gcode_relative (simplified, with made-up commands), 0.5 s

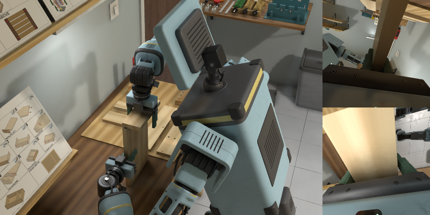R 358 26 283, 1 0 -100, -100 0 -1, 90. L 387 72 154, -1 -100 1, 100 -1 0, 18. Base. Camera -205 1207 1281, 31 -75 -58, -92 -38 0

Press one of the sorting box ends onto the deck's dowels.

T1 G91 G1 X0.2 Y4.0 Z-34.7
T2 G91 G1 X0.0 Y0.0 Z0.0 A0.0 B0.0 C0.0 S0.0
